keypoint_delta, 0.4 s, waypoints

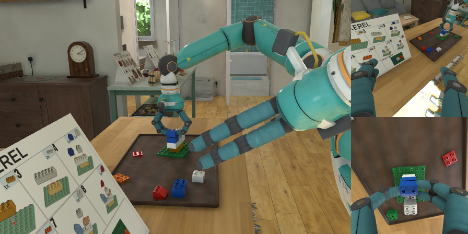R -21 348 1021, 1 100 1, -94 1 35, 26, tips 0 -23 129, 12 20 130, -12 20 130. L 85 142 397, -55 58 60, 74 2 67, 126, tips 0 75 145, 12 -74 147, -12 -74 147. Base. Camera 423, -1 27 96, 100 3 0

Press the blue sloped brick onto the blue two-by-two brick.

R502510500486500505514500495t500513494i500489495m500489495 L500500500 B500500500
